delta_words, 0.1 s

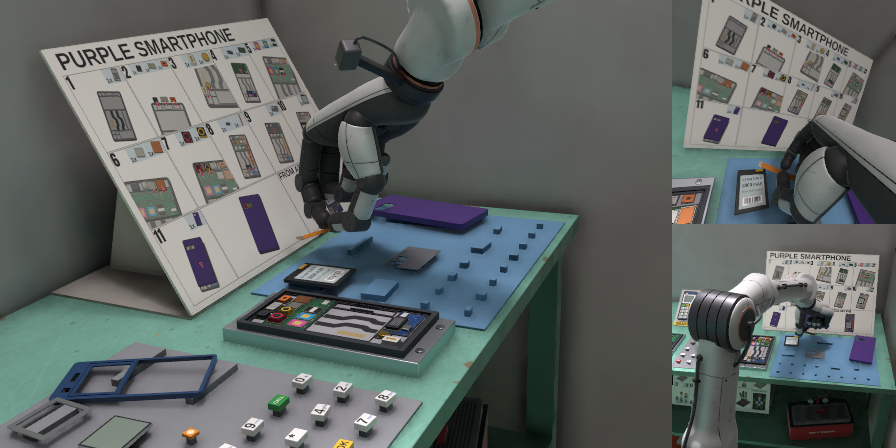R -20 289 888, -17 98 -9, -56 -2 83, 0, tips 25 54 154, 26 79 157, 9 62 100, -14 58 89, -31 56 81. Base. Camera 1098, -2 30 95, 100 5 0

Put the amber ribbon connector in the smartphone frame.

R right 3 up 1 near 20 cw 9t500500500i500499499m500500500r500500500l500500500 B500500500
